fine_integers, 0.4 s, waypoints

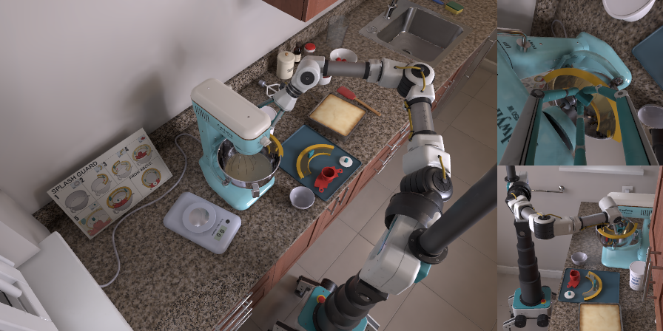R 616 -239 278, 37 45 -81, -91 -1 -42, 10, tips 0 -9 199, 10 7 199, -10 6 199. Base. Camera 156 485 1296, 32 -46 -83, -82 -57 0
61557,-23878,27775,-18793,16714,318,952,0,-931,19865,1020,661,19915,-1012,648,19923,0,0,0

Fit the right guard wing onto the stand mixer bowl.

61693,-23281,26088,-18777,16716,300,0,0,-615,19764,-281,352,19439,276,237,19437,-1,-4,-1
